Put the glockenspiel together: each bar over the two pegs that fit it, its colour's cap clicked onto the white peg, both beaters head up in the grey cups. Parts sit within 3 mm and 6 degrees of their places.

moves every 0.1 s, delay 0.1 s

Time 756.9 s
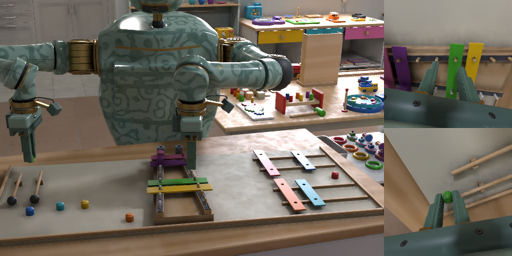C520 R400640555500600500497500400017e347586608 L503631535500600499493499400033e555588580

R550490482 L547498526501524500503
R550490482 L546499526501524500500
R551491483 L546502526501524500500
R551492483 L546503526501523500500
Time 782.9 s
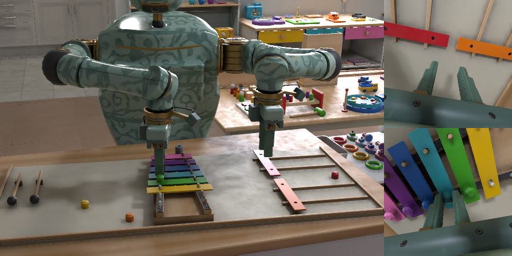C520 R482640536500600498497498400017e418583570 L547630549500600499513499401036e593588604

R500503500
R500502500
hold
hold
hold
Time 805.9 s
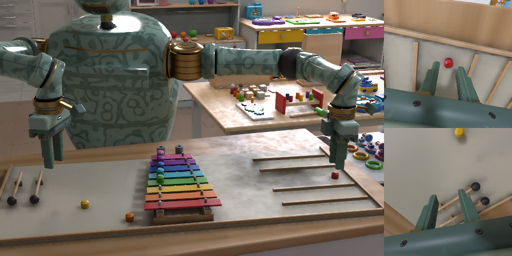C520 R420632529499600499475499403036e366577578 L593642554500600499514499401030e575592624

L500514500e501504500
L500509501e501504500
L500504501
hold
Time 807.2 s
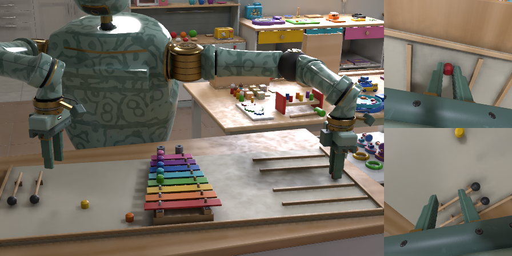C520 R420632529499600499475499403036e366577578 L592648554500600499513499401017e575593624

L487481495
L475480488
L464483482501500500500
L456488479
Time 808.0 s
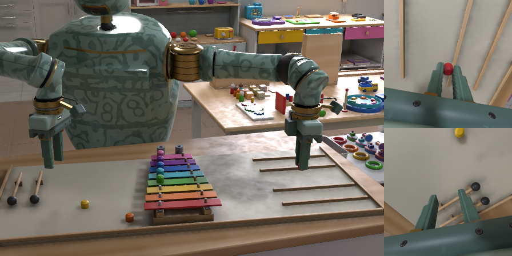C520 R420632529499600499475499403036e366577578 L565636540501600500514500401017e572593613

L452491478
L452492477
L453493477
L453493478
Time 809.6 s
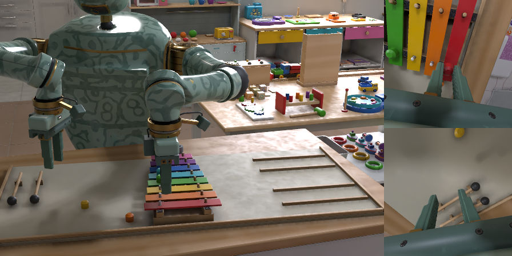C520 R420632529499600499475499403036e366577578 L485632501500600500514500401017e525589562

L496506498
L500502500
hold
hold
L501501501
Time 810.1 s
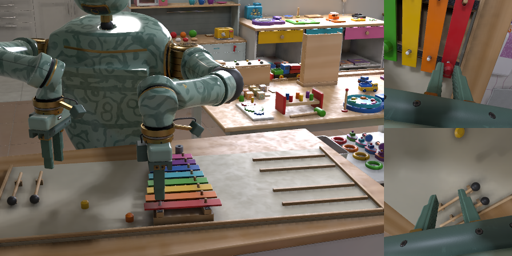C520 R420632529499600499475499403036e366577578 L483634499500600499514499401017e521590561

L501502500
L501503500
L500505501
L500507501
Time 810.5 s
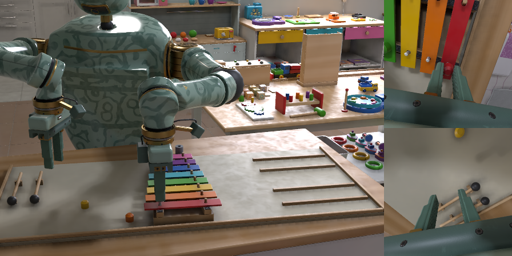C520 R420632529499600499475499403036e366577578 L484635499500600499514499401017e522591561

L500509501
L501511501
L501513501
L501514501
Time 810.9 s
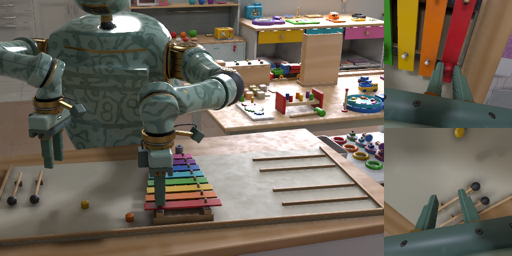C520 R420631529499600499475499403036e366577578 L484638499500600498514498401017e522592561

L501512501
L501507501
L501503501
L500502501
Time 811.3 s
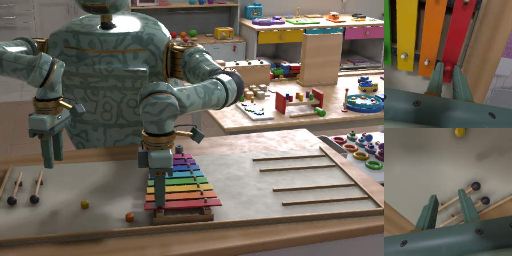C520 R420632529499600499475499403036e366577578 L484638499500600498514498401017e522593561

hold
hold
hold
L500500500500500500500
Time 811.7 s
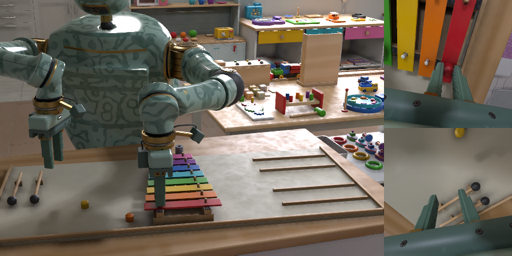C520 R420632529499600499475499403036e366577578 L484638499500600498514499401017e522592561

hold
hold
hold
hold
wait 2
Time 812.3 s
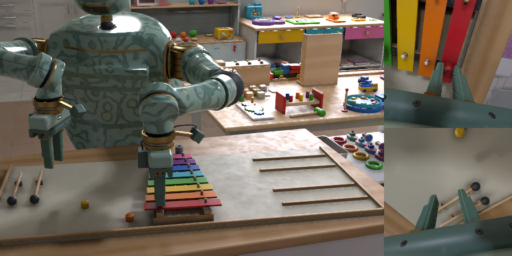C520 R420631529499600499475499403036e366577578 L484638499500600499514499401017e522592561

hold
L500499500500500500510
L500499500500500500508
hold
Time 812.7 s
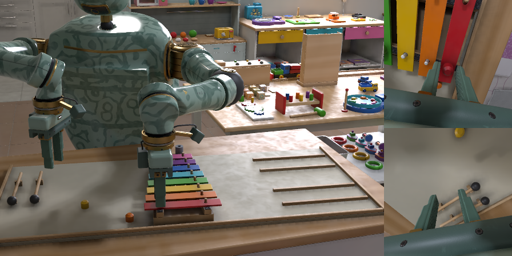C520 R420632529499600499475499403036e366577578 L484638499500600499514499401025e522592561

L500496501
L500491502
L491487501
L476487500501500500503
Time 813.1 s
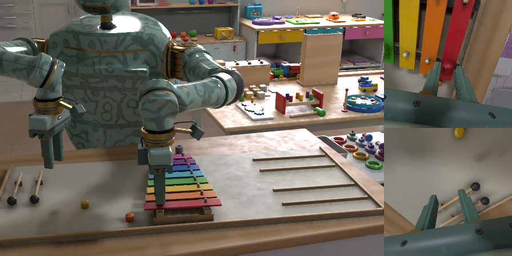C520 R420632529499600499475499403036e366577578 L483636499500600499514499401025e522591561

L466496500
L464510500
L472518500
L484517500499501500500
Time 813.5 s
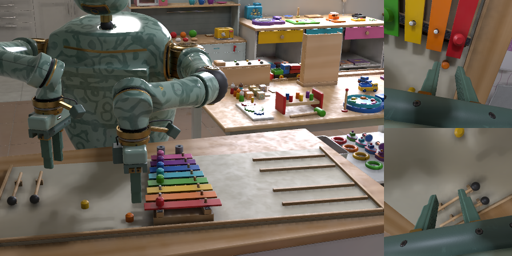C520 R420632529499600499475499403036e366577578 L469637499500600500514500401028e512590558

L493510501
L498503501499500500500
hold
hold
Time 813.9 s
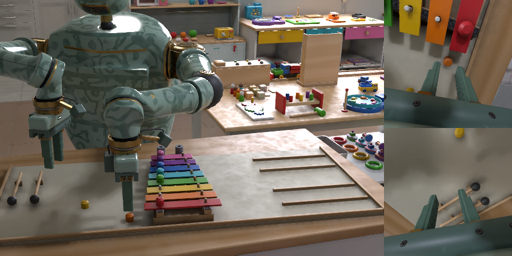C520 R420631529499600499475499403036e366577578 L467640499500600499513499401028e509593558

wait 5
L501503501
L501507502
L501512502
L500515501
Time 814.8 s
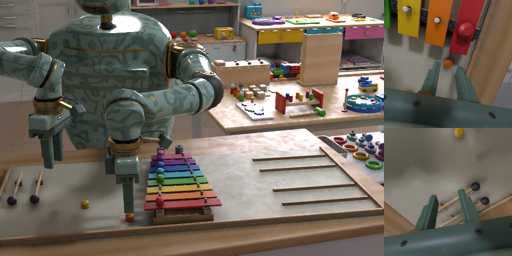C520 R420632529499600499475499403036e366577578 L467642499500600499513499401028e510594558

L500513500
L500509501
L500504501
hold
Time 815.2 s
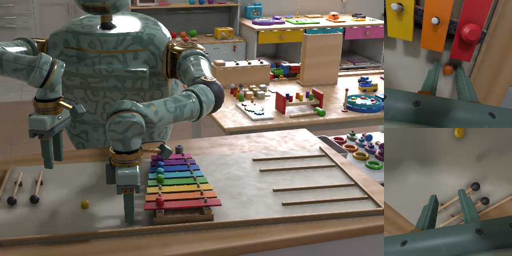C520 R420632529499600500475499403036e366577578 L467648499500600499513499401028e510597558

hold
L500499501500500500472
hold
hold
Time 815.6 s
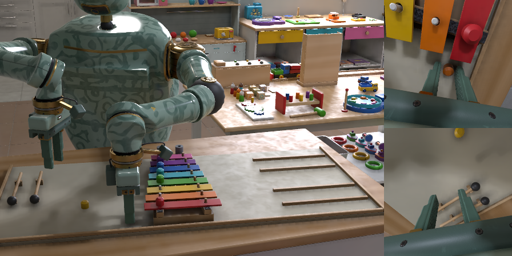C520 R420632529499600499475499403036e366577578 L467648499500600499513499401017e510597558

L500499500
hold
hold
hold
L500494501
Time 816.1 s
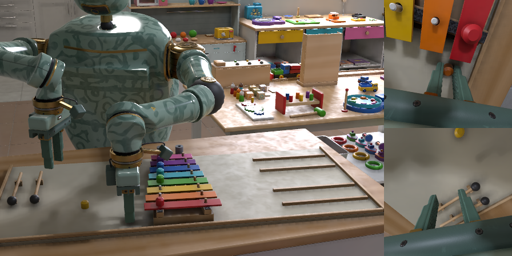C520 R420632529499600499475499403036e366577578 L467648499500600499513499401017e510597558

L501487501
L504476503501500500500
L508467506
L517466511
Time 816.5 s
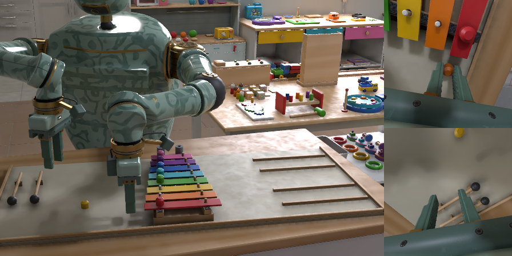C520 R420632529499600500475499403036e366577578 L468641500500600499513499401017e510594558

L526471515
L532484518
L531498518
L521507513500500500500
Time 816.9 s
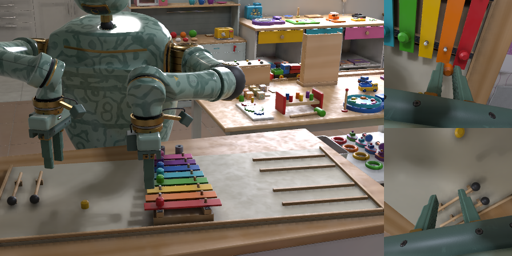C520 R420632529499600499475499403036e366577578 L479631506500600499513499401017e523589561

L510510507
hold
hold
L500500500
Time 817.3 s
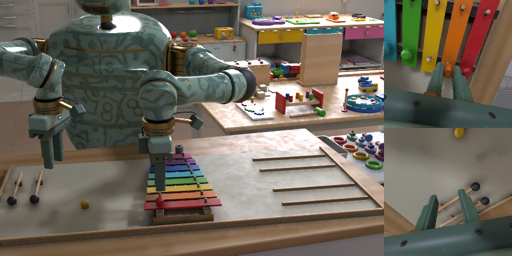C520 R420632529499600500475499403036e366577578 L483634509500600499513499401017e530591564

hold
hold
L500502501
L500504501
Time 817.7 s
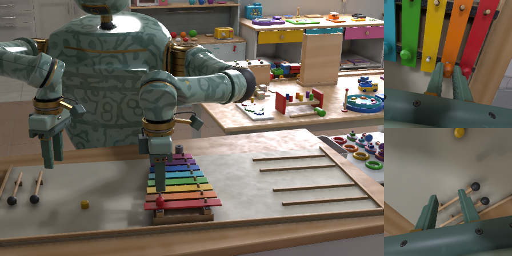C520 R420632529499600499475499403036e366577578 L483634509500600499513499401017e530591564

L501505501
L501506501
L500507501
L500510501
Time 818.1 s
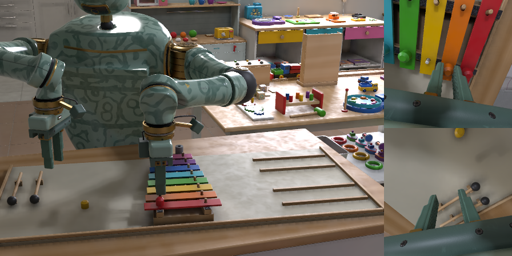C520 R420631529499600499475499403036e366577578 L483637509500600499513499401017e530592564

L501514501
L501513501
L501513501
hold
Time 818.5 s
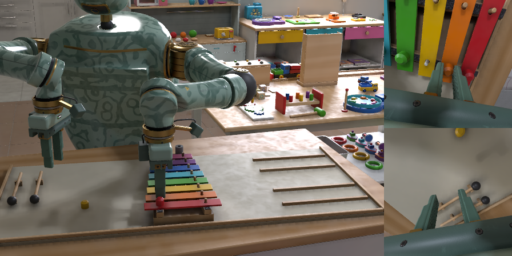C520 R420631530499600499475499403036e366577578 L483639509500600497513497401017e530594564

L501508501
L501504501
L501503501
L501502501
